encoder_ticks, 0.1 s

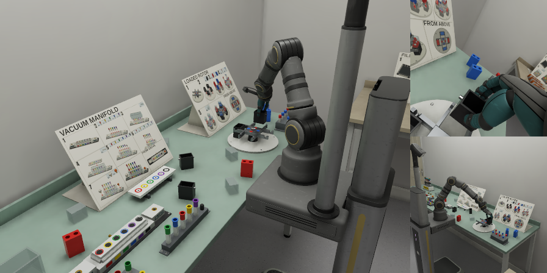R joints 32 23 -18 109 -38 18 82, 374 -389 921, 21 0 -98, -1 -100 0, 30, tips 12 17 105, 20 59 105, 5 59 106. Torso joints 531. Base. Camera -200 1023 1523, 48 -76 -43, -85 -52 -1
2408,2314,1848,3286,1616,2253,2980,30,12,17,105,20,59,105,5,59,106,531,0,0,2048

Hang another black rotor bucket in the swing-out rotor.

2417,2331,1854,3279,1624,2245,2976,15,13,27,103,19,54,104,5,55,104,531,0,0,2048
